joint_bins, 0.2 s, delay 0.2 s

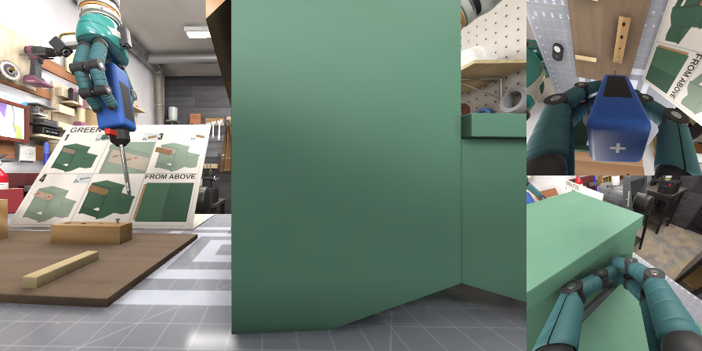R joints 101 37 -39 64 -76 65 -118, 624 64 1237, 23 85 -47, 96 -26 0, 0, tips 0 -3 142, 12 4 147, -12 3 147. L joints -16 128 43 77 -47 100 38, 416 421 1196, 2 -19 -98, 90 44 -6, 35, tips 0 29 145, 12 -24 146, -12 -24 146. Torso joints 461. Base. Head 25 0. Camera 189 37 1080, 91 42 0, 42 -91 0

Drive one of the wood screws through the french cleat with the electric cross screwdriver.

128 128 128 128 128 128 128 0 128 128 128 128 128 128 128 128 128 127 132 127 131 124 129 125 41 128 128 128 128 128 128 128 128 128 128 128 128 128 128 128
